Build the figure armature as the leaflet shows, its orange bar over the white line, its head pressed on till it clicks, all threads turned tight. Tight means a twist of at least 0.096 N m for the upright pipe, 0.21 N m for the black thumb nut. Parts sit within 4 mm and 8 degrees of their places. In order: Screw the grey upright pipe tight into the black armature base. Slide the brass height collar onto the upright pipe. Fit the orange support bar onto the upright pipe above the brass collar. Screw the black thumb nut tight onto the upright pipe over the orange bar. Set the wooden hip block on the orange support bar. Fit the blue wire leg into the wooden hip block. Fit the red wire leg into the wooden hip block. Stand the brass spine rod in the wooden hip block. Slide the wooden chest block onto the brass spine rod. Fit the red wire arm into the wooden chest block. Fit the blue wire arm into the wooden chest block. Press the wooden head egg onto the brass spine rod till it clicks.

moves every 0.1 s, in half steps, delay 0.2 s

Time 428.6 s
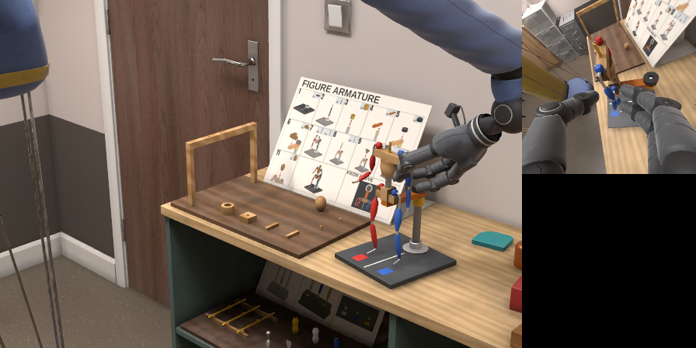C521 R572654642443565551581535546034t500472677i515527678m485529678e527536562

R503492497
R511490491500502500500
R522486483
R532472481500502500500
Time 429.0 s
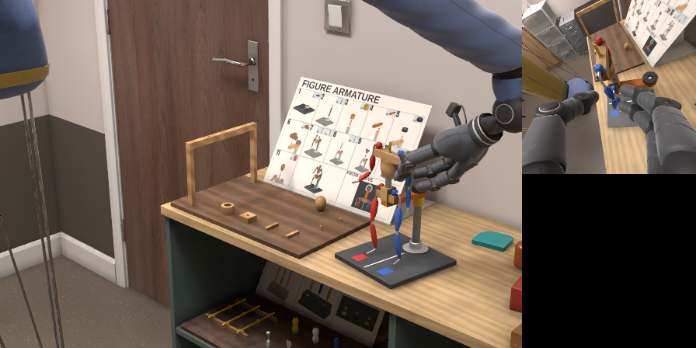C521 R574653642444565551582535546033t500471677i515527678m485527678e528535563

R542452493500504500500
R548432508501508499500
R546418522500510497500
R542414535500516497500e504472510
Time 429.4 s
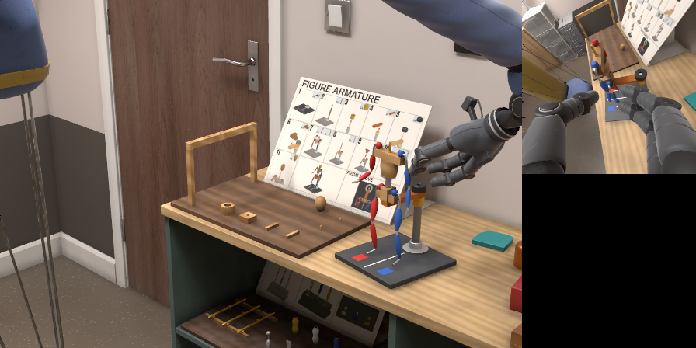C521 R581648639445565552583535545033t500471677i515527678m485527678e529532568

R531422549500522497500
R518442556501528496500
R506462566503534494500e473532416
R496476571504538493500e464540405
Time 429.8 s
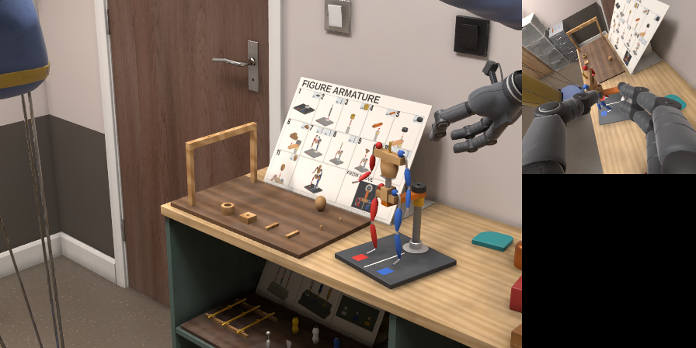C521 R591632646452566558588533535033t500471677i515527678m485527678e529527565

R486484581504544490500
R479490588503550489500
R471492597503556489500
R463494605501558490500e471532450
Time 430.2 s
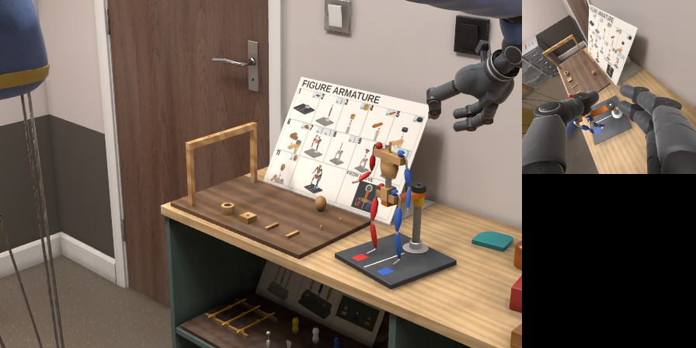C521 R592627663475568569596528508033t500471677i515527678m485527678e520535542

R465494588501548490500e483526475
R473494557501532493500e490528490
R482498533501518496500e490536496
R484500526501512499500e490550502
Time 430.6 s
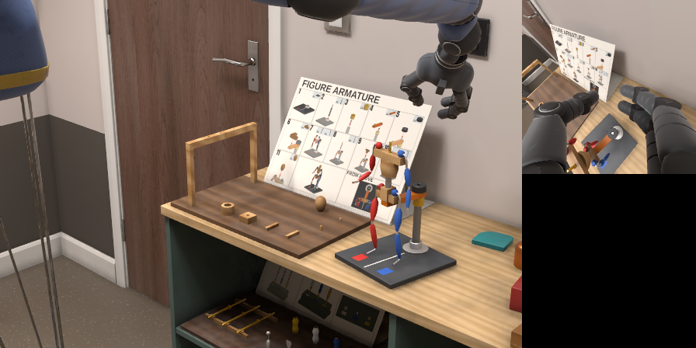C521 R587626681502570572595522477033t500471677i515527678m485527678e516539536

R485498522501512499500e487566504
R485498524500512497500e485572507
R483498523500512497500e483578512
R485496524499512499500e483578517
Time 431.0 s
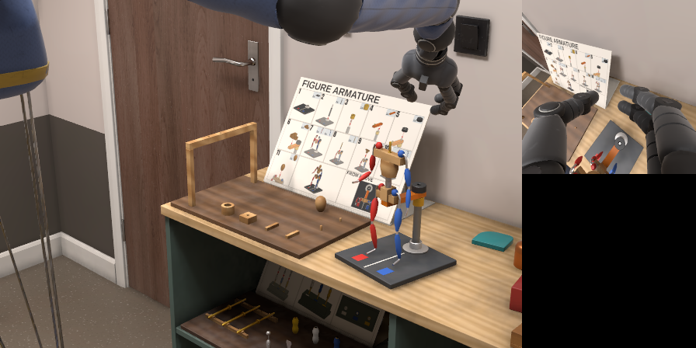C521 R585626686511569571592520466033t500471677i515527678m485527678e514549535

R486496523499512499500e482580522
R488496524500512497500e481584529
R484498529497514497500e472602537
R479498533497518497500e464622554
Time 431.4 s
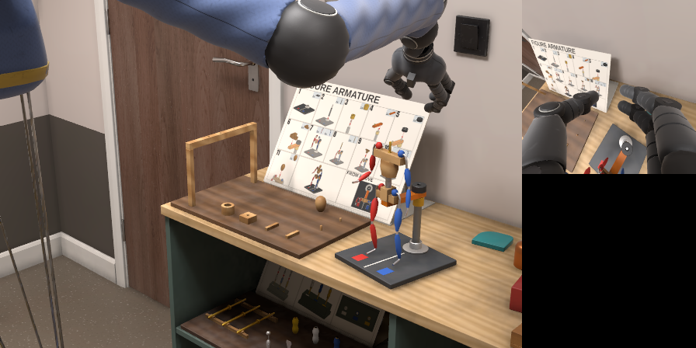C521 R583626692519570569588519457033t500471677i515527678m485527678e509569539

R475498537497520497500e458634570
R478498537497520497500e454632583
R477496539496520496500e450624596
R478496537496520496500e446616606
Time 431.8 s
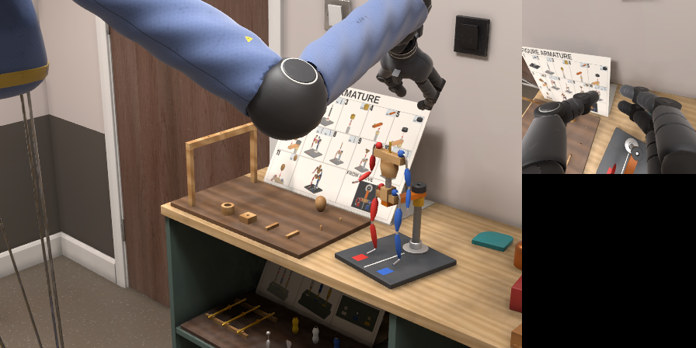C521 R580626697527570566584517448033t500471677i515527678m485527678e504588548

R475498537496520499500e442610616
R475496537496520499500e442600621
R474496539494518497500e439586624
R474496539494518497500e440572623
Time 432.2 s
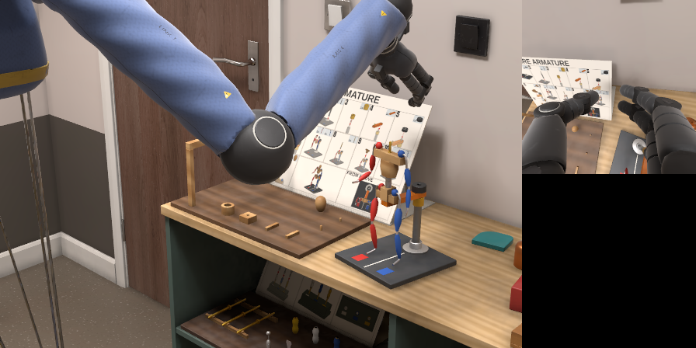C521 R576626703536571560576515437033t500471677i515527678m485527678e492612568

R474496539494520497500e443558614
R474494536496520499500e451546600
R481492526497512497500e470524563
hold
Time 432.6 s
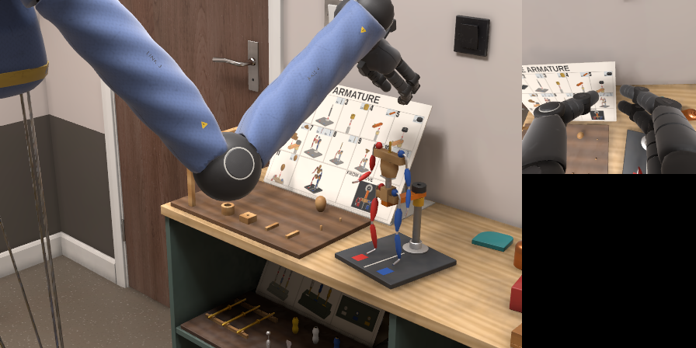C521 R572627710544572553567513427033t500471677i515527678m485527678e480628593

R497494506499502499500
R497494503
hold
R494494506
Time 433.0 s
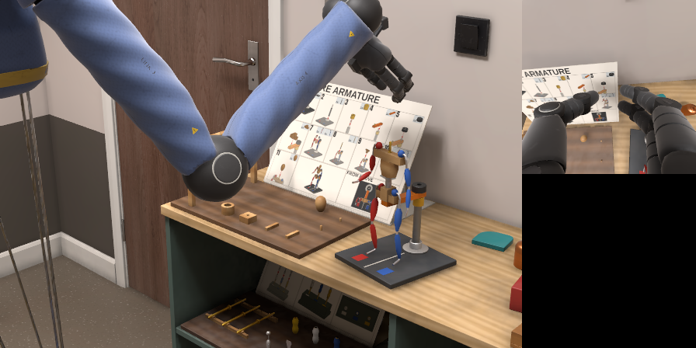C521 R570627713548572550563511423033t500471677i515527678m485527678e476632601

R482494522499510499500e474516544
R467496540496524499500e448530583
R454498556493530499500e445530583
R450496560493534499500e471512547
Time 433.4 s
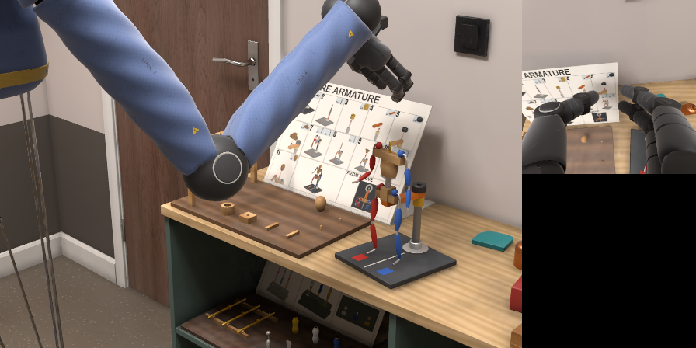C521 R570626714549573548561511422033t500471677i515527678m485527678e474633604

R440496565493540499500e500498514
R432502565493544499500e529482490
R429520554492540500500e552472469
R433540538493534499500e560466458
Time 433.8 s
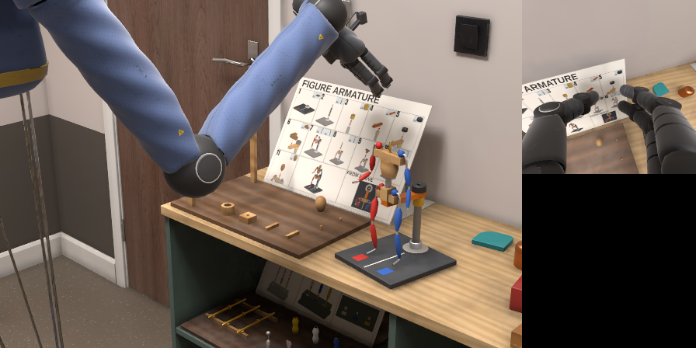C521 R559627728560575529537506407033t500471677i515527678m485527678e466636619

R439564514496524499500e551472444
R446580495497516500500e538480434
R449592481499510501500e525486430
R451596478501506501500e518488435
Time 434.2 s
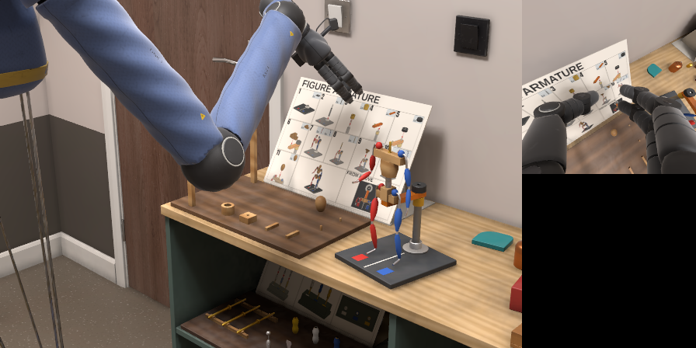C521 R547637734564576511515501401033t500471677i515527678m485527678e477630608

R453596477501504501500e516488443
R453598477500504500500e512488453
R453598477499504501500e511490463
R454596478499504501500
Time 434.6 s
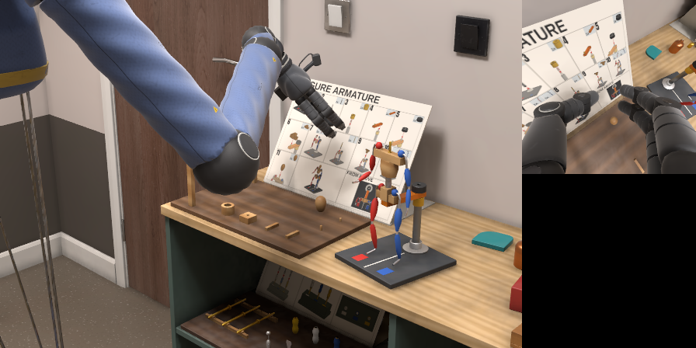C521 R538655730564576507510501401033t500471677i515527678m485527678e481627598

R459594480500504503500
R467588482501504501500
R477574486500504500500
R489556492
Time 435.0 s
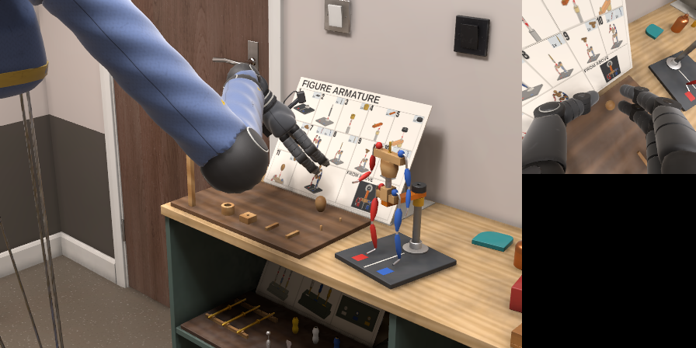C521 R529676725564576505507500400033t500471677i515527678m485527678e484624592

R496534496e480518506
R499518499e477520506
R497508500e483514503
Re493504502
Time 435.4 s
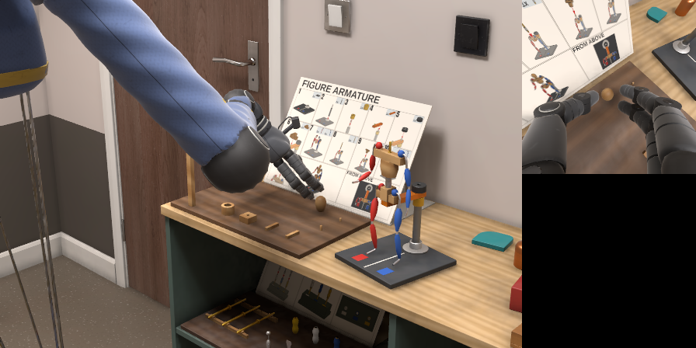C521 R527689723564576503505500400033t500471677i515527678m485527678e484624592

R499496501500500500500
hold
hold
hold
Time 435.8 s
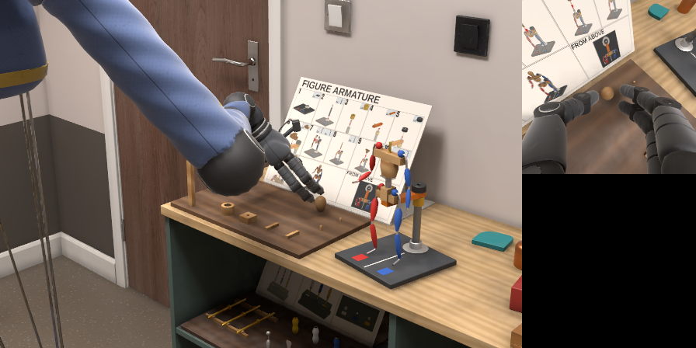C521 R527690722564577504505500400033t500471677i515527678m485527678e483626592

hold
hold
R499498501
R500498500
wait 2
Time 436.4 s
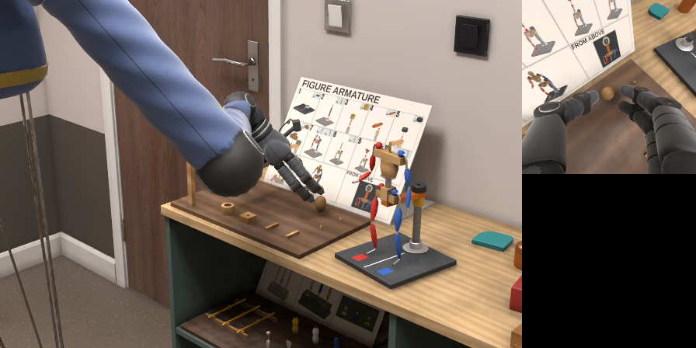C521 R527691723564577504505500400033t500471677i515527678m485527678e482626593

hold
R500500506
R504504510499500499500
R509518508e479516516
R511530503e468524513
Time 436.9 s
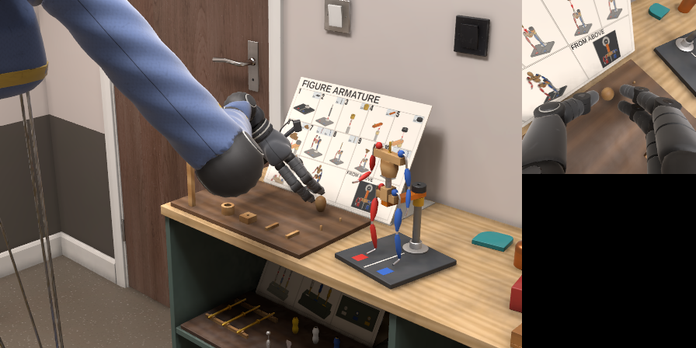C521 R528691723564577504505500400033t500471677i515527678m485527678e482626593

R507532498
R506524500
R504516499
R501510499e479516505
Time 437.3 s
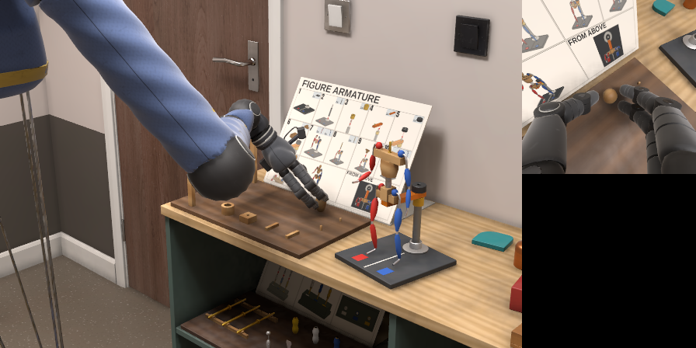C521 R530696724564577503505500400033t500471677i515527678m485527678e478629596

Re482514505
R497498503500500500500
hold
hold
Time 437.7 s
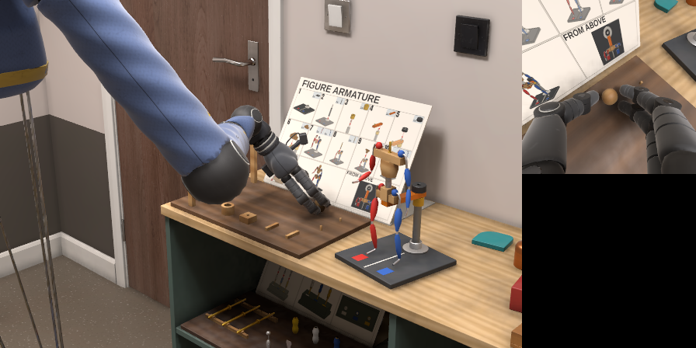C521 R531699723564577503505500400033t500471677i515527678m485527678e476631597

Rt500504500i500495500m500495500
Rt500505500i500494500
Rt500505500i500494500m500494500
Rt500505500i500494500m500494500
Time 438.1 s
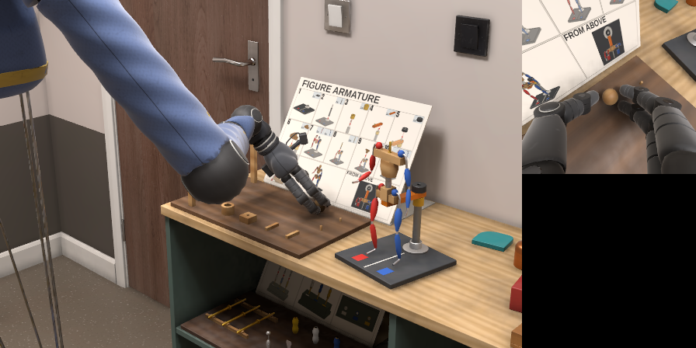C521 R531699724564577503505500400030t500473677i515525678m485526678e476631597

Rt500505500i500494500m500494500
R497498500t500505500i500494500m500494500
Rt500499500i500499500m500494500
Rt500505498i500494498m500495498
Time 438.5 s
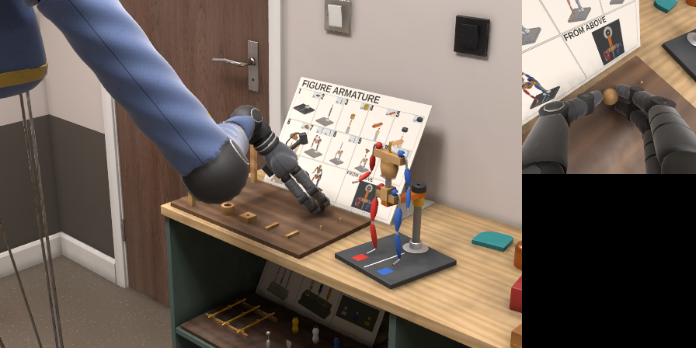C521 R531699724564577503505500400020t500478677i515520679m485520679e476631597

Rt500515494i500488495m500489495
Rt500524489i500482492m500484492
Rt500523490m500485494
Rt500517493i500487495m500489496
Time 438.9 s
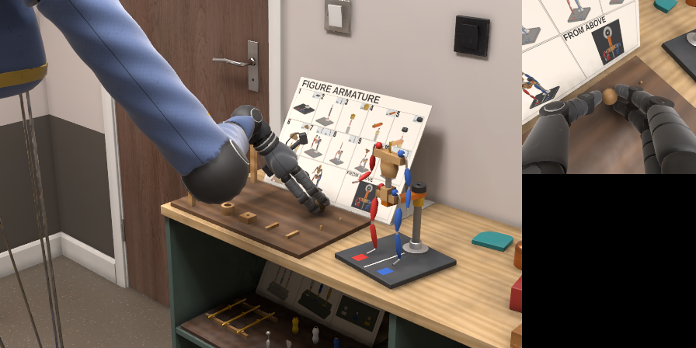C521 R531699724564577503505500400018t500478677i515518679m485518678e476631597

hold
hold
Ri500486495
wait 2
R497488500
R497478500
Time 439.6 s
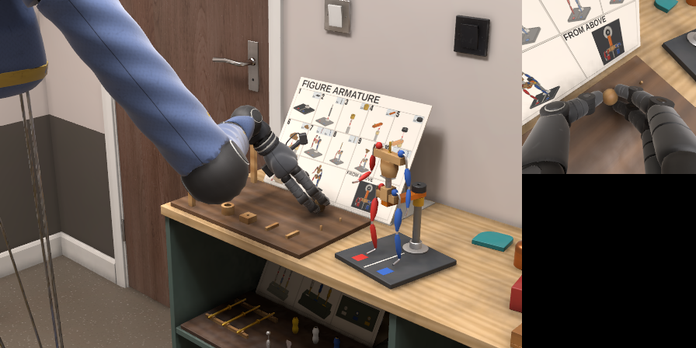C521 R531699724564577503505500400016t500479676i515518678m485518678e476631597

R499470501
R499470501
R497476500
R497484500
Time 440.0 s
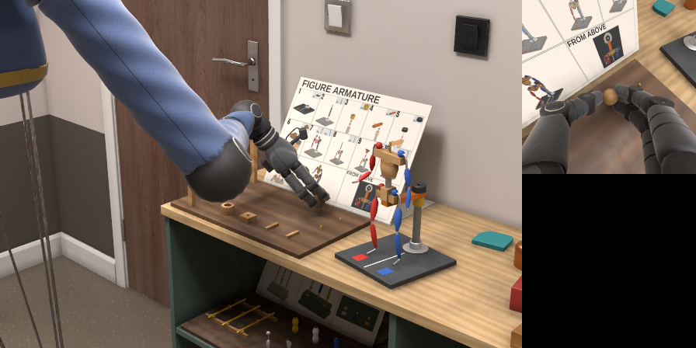C521 R531694724564577503505500400016t500479676i515518678m485518678e478630596

R497490500
hold
hold
hold
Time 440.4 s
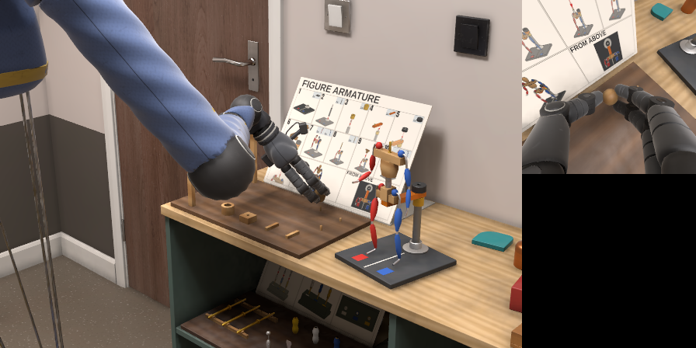C521 R531693724564577503505500400016t500479676i515518678m485518678e479629596

hold
R504452490
R509408479500502500500
R515384473501502501500t500518493i500485494m500487495
R512388473500502503500t500520491i500483493m500486494
R511388471500502503500t500522490i500481492m500484493e519482471
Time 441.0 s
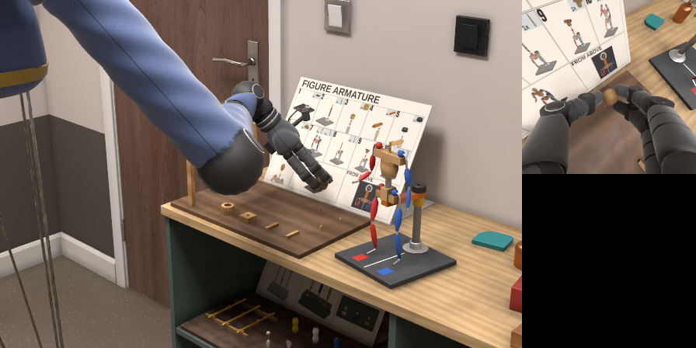C521 R533681721564577503505500400016t500479676i515518678m485518678e483626594

R514388469500504500500t500523490m500483493e519480474
R515390467501504501500e518482476
R516390463e515482478
R518392459500504503500e512486479
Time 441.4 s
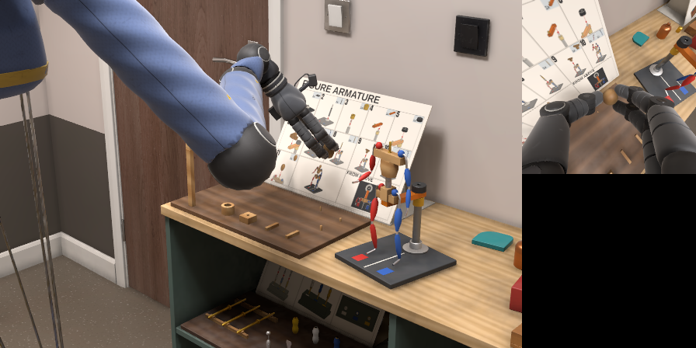C521 R536659714563578503503501400016t500480676i515518678m485517678e488621587

R522396454e511484477
R527406446501506501500
R531416439501506501500
R537434427500506503500
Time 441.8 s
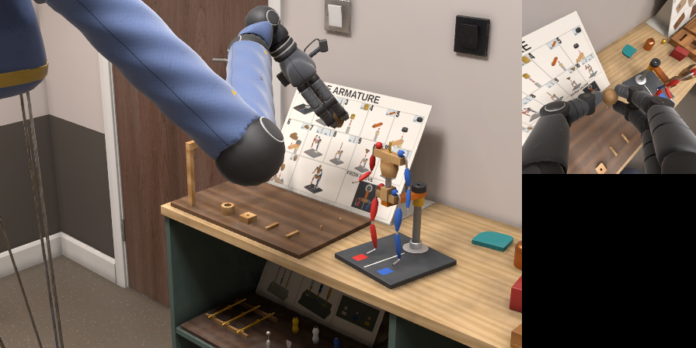C521 R540637705562579503501502400016t500480676i515518678m485517678e491617582

R542452419501508504500
R546476411501508504500
R549492406501508504500
R550504404500510503500
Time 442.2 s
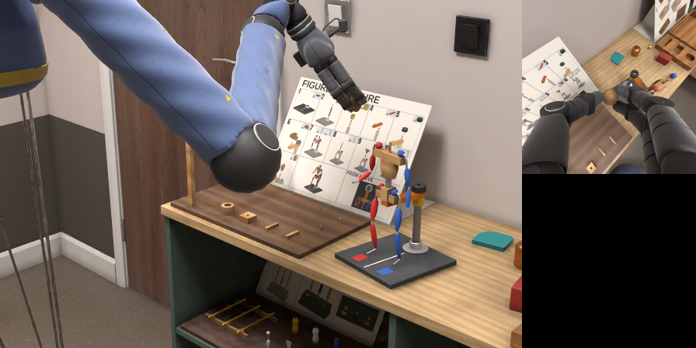C521 R550625687559581501496505400016t500480676i515518678m485517678e488618572

R552508406500510503500
R549504408500508503500
R545498416500508503500
R534494430500506503500
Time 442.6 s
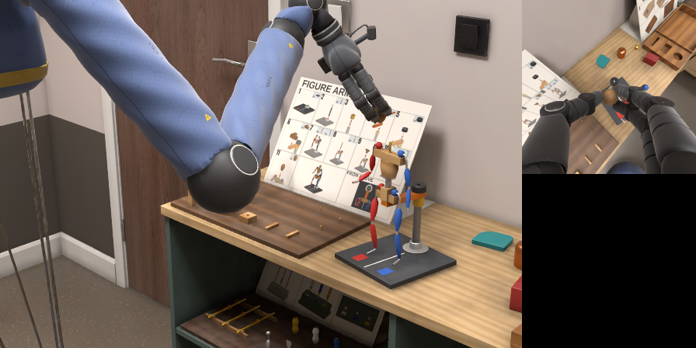C521 R560627669556583500491506401016t500480676i515518678m485517678e481622565

R522498449499506501500
R508506472
R501510487499502499500t500521491i500482493m500485494
R496512496t500516494i500486495m500489496
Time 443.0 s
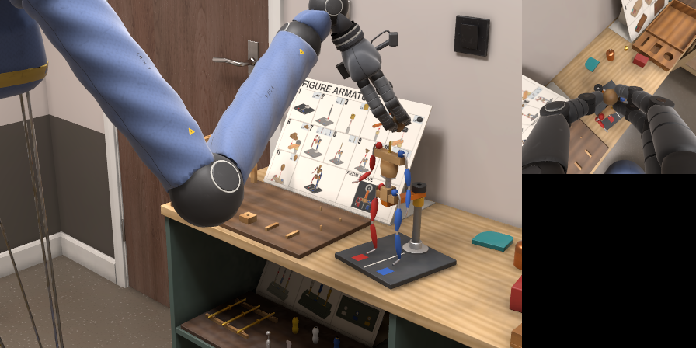C521 R567627655554584498487506401016t500480676i515518678m485517678e474626561

R494508500
hold
hold
hold
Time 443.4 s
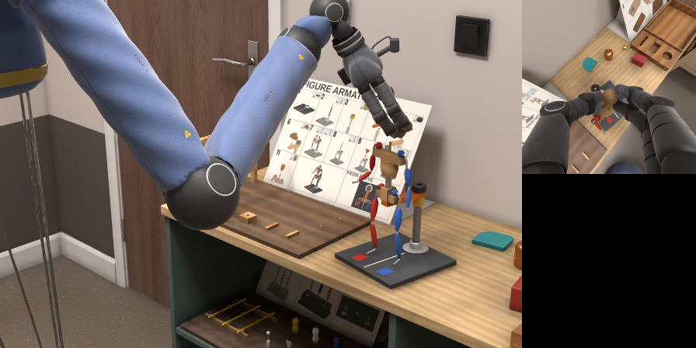C521 R567630655554584498487506401016t500479676i515518678m485518678e473627561

hold
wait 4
R482500505
R469504506
R470508505499498499500
